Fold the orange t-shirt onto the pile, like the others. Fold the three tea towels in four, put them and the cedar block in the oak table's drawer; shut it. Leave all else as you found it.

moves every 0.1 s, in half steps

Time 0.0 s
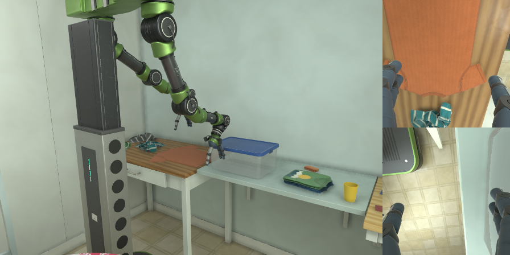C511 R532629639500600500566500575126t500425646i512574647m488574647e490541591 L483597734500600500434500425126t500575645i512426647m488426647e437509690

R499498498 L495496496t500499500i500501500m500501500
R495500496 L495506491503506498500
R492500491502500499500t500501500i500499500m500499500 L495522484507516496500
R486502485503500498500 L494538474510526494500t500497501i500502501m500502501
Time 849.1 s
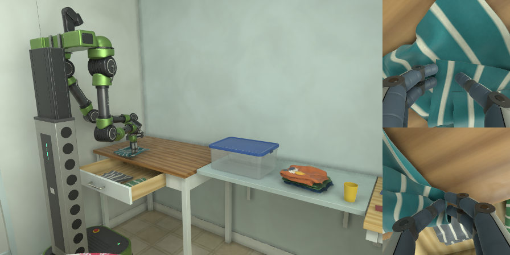C511 R390644745499599511553510416000t500491646i512506647m488506648e373586641 L381649792501600503520503402026t500522646i512479646m488479647e318575746

L499504498
L499506498
L499508498
L499510498
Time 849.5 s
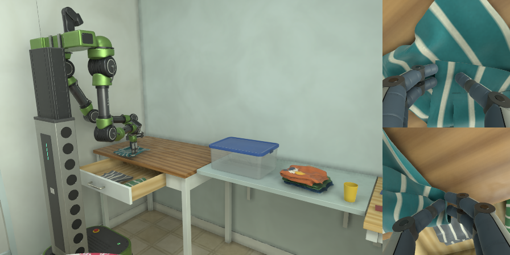C511 R390644745499599511553510416000t500491646i512506647m488506648e373586641 L381650792501600503520503402026t500522646i512479646m488479647e318575747

L499512498
hold
hold
hold
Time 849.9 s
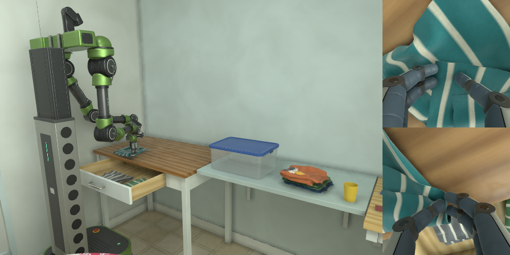C511 R390644745499599511553510416000t500491646i512506647m488506648e373586641 L381651792501600502520502402026t500522645i512479646m488479647e319575747

hold
Lt500491497i500507498m500508498
Lt500481493i500515495m500515495
Lt500475488i500520492m500520492
Lt500482492i500514495m500515495
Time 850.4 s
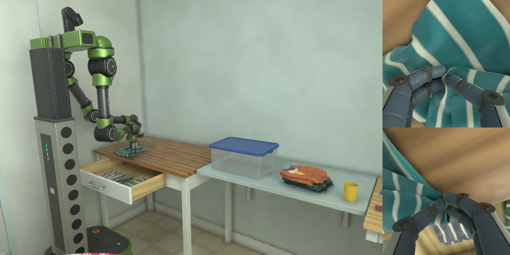C511 R390645745499599511553510416000t500491646i512506647m488506648e373586642 L381652792501600503520502402000t500505639i512492642m488492642e319575747

Lt500495499i500505499m500506499
Lt500497500i500503500m500503500
Lt500503503i500498502m500498502
L498500497t500512506i500492504m500491504
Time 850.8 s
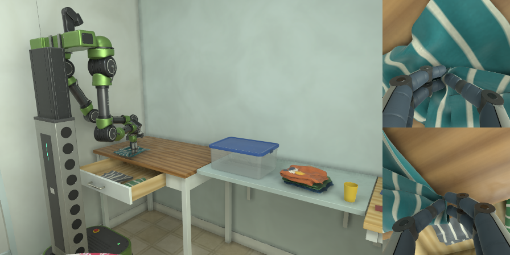C511 R390644745499599511553510416000t500491646i512506647m488506648e373586641 L381652792501600503520503402000t500507641i512491644m488491644e319575747

Lt500514507i500491505m500490504
L500500496t500505503i500498502m500498502
Lt500493497i500508497m500508497
Lt500485493i500515494m500516494
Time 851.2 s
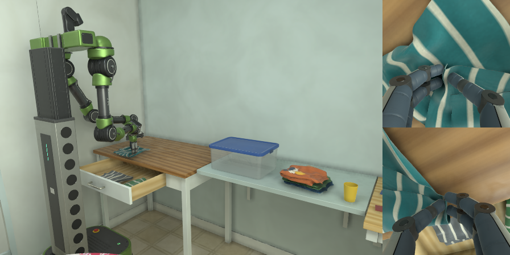C511 R390644745499599511553510416000t500491646i512506647m488506648e373586642 L381651791501600503520503402001t500508643i512490645m488490645e319575747

Lt500489495i500511495m500512495
Lt500496499i500504499m500505499
Lt500495499i500504499
Lt500488494i500510495m500511495
Lt500483491i500515493m500515493
L499498498t500482490m500516493
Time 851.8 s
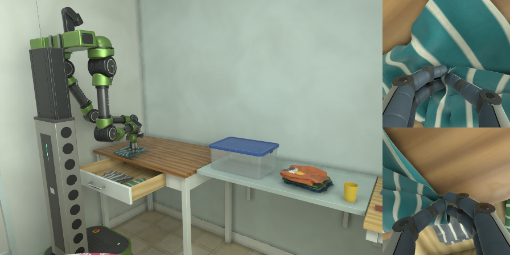C511 R390644745499599511553510416000t500491646i512506647m488506648e373586641 L381652791501600503520503402000t500505642i512493644m488493645e319575747

Li500515493m500516493
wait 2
L499496498
hold
L499492498
L499488498
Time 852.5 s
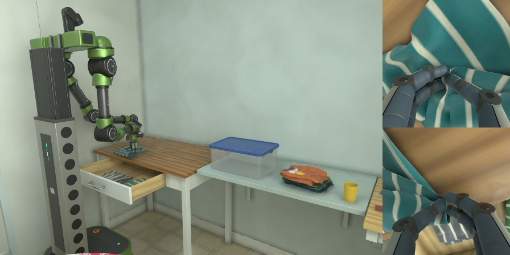C511 R390644745499599511553510416000t500491646i512506647m488506648e373586641 L381651791501600503520503402000t500505642i512493644m488494645e319575746

L500480500
L499476498
L499470498
L499468498
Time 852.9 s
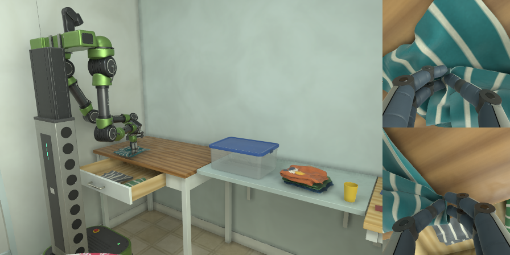C511 R390644745499599511553510416000t500491646i512506647m488506648e373586641 L381648791501600503520503402000t500505642i512493644m488494645e318576746

L499474498
hold
hold
hold
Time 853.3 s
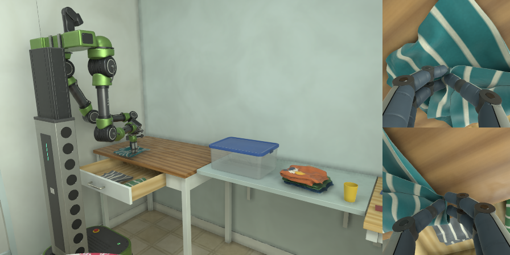C511 R390644745499599511553510416000t500491646i512506647m488506648e373586641 L381645791501600503520503402000t500505642i512493644m488494645e318576745

hold
R506490506501496497500 L495496508501494502500
R511482514501494497500 L492494514503488501500
R517476525501490497500 L491492520503482501500
R519478528501488497500 L489494521502482499500
